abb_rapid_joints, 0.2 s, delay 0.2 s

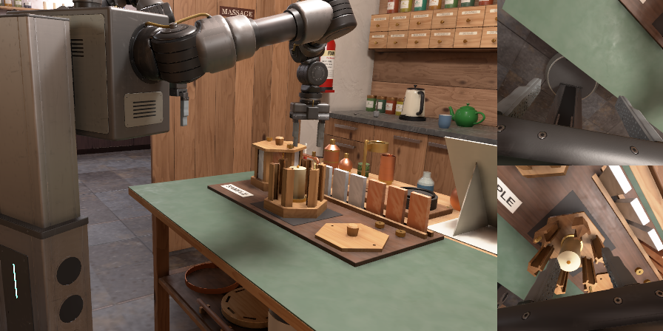R joints 112 37 -123 91 -70 17 103, 564 -344 1015, -1 0 -100, 62 -78 0, 62. L joints 126 -5 -104 128 -55 18 -136, 316 -3 1076, 0 0 -100, 0 -100 0, 110. Torso joints 777. Base. Camera -670 -883 1252, 83 50 -23, 52 -85 3
T_ROB_R: MoveAbsJ [111.7,37.2,-123.0,90.7,-70.5,17.2,103.0], vmax, fine, tool0;
T_ROB_R: g_MoveTo 61.9;
T_ROB_L: MoveAbsJ [125.6,-4.5,-103.8,127.8,-55.1,18.3,-136.3], vmax, fine, tool0;
T_ROB_L: g_MoveTo 110.0;
Set_torso [776.6];
Set_base [0.0,0.0,0.0];

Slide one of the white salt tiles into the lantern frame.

T_ROB_R: MoveAbsJ [103.5,20.2,-134.0,51.2,-65.8,34.1,63.4], vmax, fine, tool0;
T_ROB_R: g_MoveTo 29.9;
